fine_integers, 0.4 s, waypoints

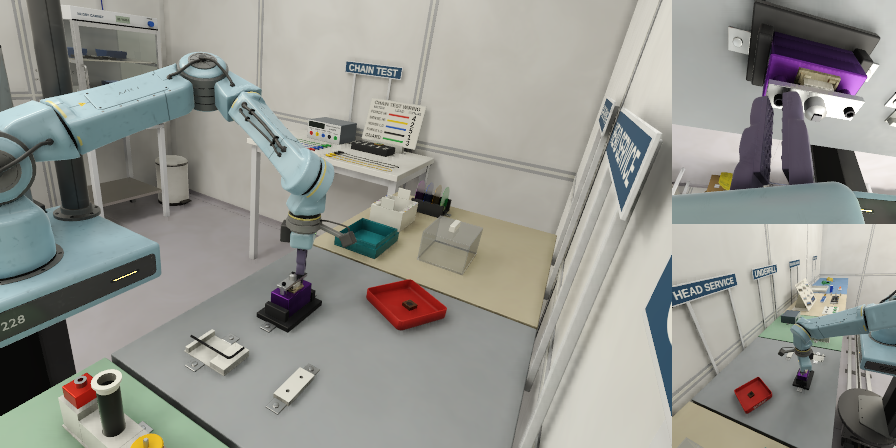R 432 351 94, 1 0 -100, 45 -89 0, 9. Camera 824 -240 498, -44 81 -39, 85 51 10
43171,35126,9443,-30559,-7202,-114,884

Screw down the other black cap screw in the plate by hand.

43268,35068,9663,-30046,-9135,-126,2099
